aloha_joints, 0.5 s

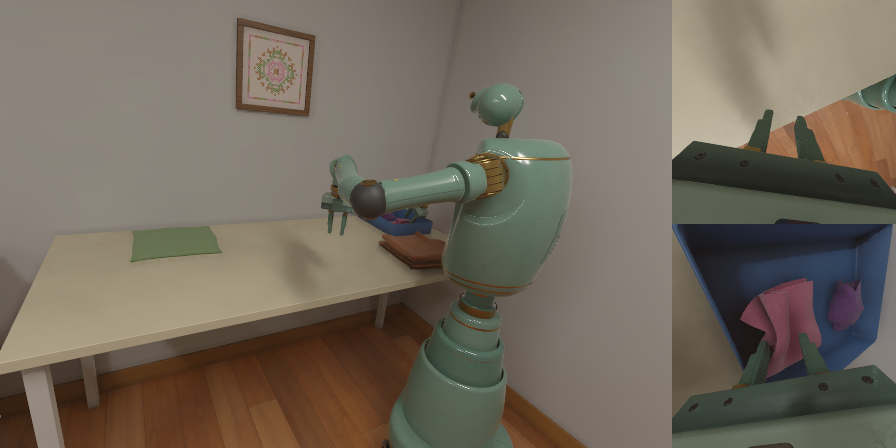R joints 85 76 -115 111 49 -62 20, 453 -460 73, 47 -27 -84, 73 -41 54, 41. L joints 74 53 -70 107 117 -117 21, 459 266 185, 1 0 -100, -94 -34 -1, 31. Torso joints 360. Base. Camera -83 1204 564, 48 -82 -31, -84 -53 11
[1.293, 0.919, -1.229, 1.868, 2.042, -2.045, 0.367, 0.28, 1.480, 1.324, -2.010, 1.931, 0.864, -1.077, 0.345, 0.37, 0.360, 0.000, 0.000, 0.000]

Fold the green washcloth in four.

[1.293, 0.918, -1.229, 1.867, 2.042, -2.045, 0.366, 0.28, 1.551, 1.384, -1.971, 2.015, 1.045, -1.179, 0.256, 0.37, 0.360, 0.000, 0.000, 0.000]
